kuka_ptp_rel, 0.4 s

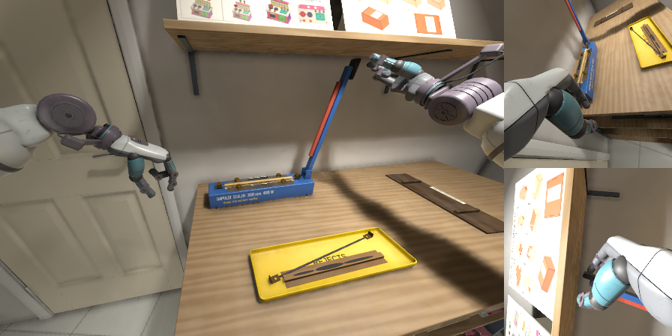R joints 121 50 -65 87 55 -6 145, 965 -204 510, 30 83 46, 95 -25 -16, 32, tips 21 21 153, 22 94 155, 9 55 93. L joints -29 93 80 120 103 -64 -6, 611 387 171, 1 -3 -100, -77 63 -3, 16, tips 21 -32 153, 23 -84 155, 8 -54 93. Torso joints 283. Base. Head 14 26. Camera 267 22 443, 87 22 -44, 24 -97 0

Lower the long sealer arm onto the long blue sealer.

R: PTP_REL {A1 0.43, A2 -0.55, A3 -0.55, A4 -0.78, A5 0.26, A6 0.25, A7 -0.25}
L: PTP_REL {A1 0.08, A2 -0.30, A3 0.01, A4 0.08, A5 -0.09, A6 -0.01, A7 -0.06}
L: GRIP(16.6)
